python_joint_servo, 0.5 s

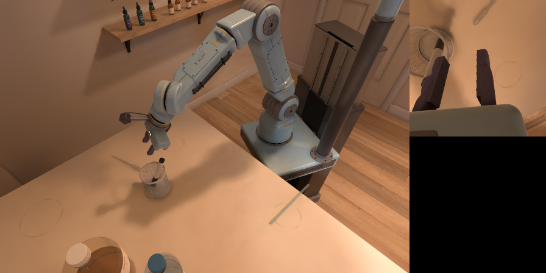R joints -13 19 6 99 159 -45 40, 609 111 160, 52 -15 -84, 11 -96 24, 37. Torso joints 415. Base. Camera 556 674 718, -16 -67 -72, -95 30 -6
arm.servo_j([-0.224, 0.325, 0.101, 1.733, 2.781, -0.783, 0.705])
arm.gripper.move(0.037)
torso.move(0.415)
base.move(0.000, 0.000, 0.000)

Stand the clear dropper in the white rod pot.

arm.servo_j([-0.054, 0.431, 0.262, 1.674, 2.709, -0.841, 1.446])
